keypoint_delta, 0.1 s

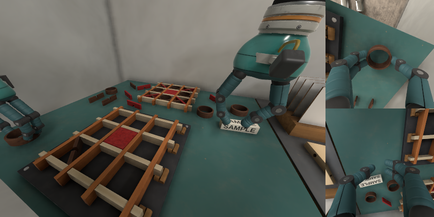R 154 137 198, -9 100 4, -91 -9 41, 20, tips 0 -19 145, 12 18 147, -12 18 147. L -368 199 227, 1 100 1, -99 1 11, 49, tips 0 33 145, 12 -34 147, -12 -33 146. Base. Head 10 30. Camera 1058, 0 50 87, 100 0 0

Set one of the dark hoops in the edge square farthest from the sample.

R500500500496499502504500498t500500500i500500500m500500500 L526475492513500498484501501t500466487i500529491m500529491 B500500500
